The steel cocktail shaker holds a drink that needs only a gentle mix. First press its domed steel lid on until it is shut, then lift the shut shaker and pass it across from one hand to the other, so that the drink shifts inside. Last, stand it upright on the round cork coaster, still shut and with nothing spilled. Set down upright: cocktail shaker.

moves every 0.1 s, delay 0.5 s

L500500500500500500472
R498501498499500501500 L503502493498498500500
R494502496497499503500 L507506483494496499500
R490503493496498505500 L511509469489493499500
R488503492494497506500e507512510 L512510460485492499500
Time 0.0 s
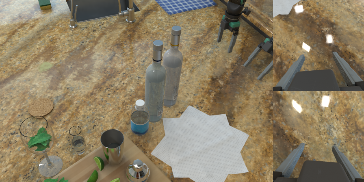C545 R605697522500600500464500593080e632592556 L624696475455588482464500593080e703615506

R486502491493496508500e512518516 L509506454482492502500
R485501491492495509500e515522520 L504501453480494504500
R484498490491495510500 L494494458480499508500
R483496490491495510500 L483488466482503511500
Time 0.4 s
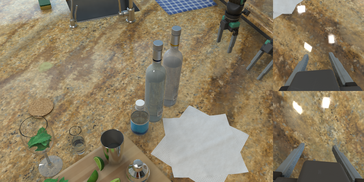C545 R604697522498600498463501593080e632592556 L626697471456587478461504592052e703615506

R484494491491496510500 L472485478486509514500
R484493492492496511500 L465483489490513514500
R487492493493496509500 L466485498495513512500
R491493495495497507500 L474489503498511508500
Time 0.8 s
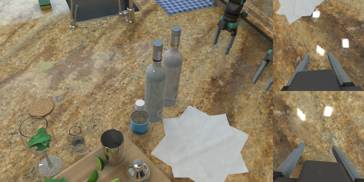C545 R599698518489599489458505591080e635597561 L629699456457579456453522586052e700615505

R493494497496498505500 L481493506500508506500
R495495498497498504500 L485494505500507504500
R495495498497498504500 L485492504500507505500
R495494498497498504500 L485492504500507505500
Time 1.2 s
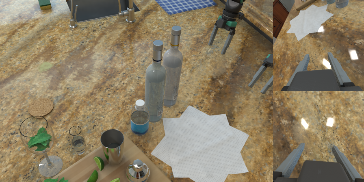C545 R594696515478595478452509587080e640603567 L619694448441563450458529586052e696615502

R493491497496498506500 L479490509502511505500
R490487497494497509500e511508514 L472488515504516505500e490498491
R488481496493496511500 L467484518506519505500
R489479498493495511500 L468485521507521504500
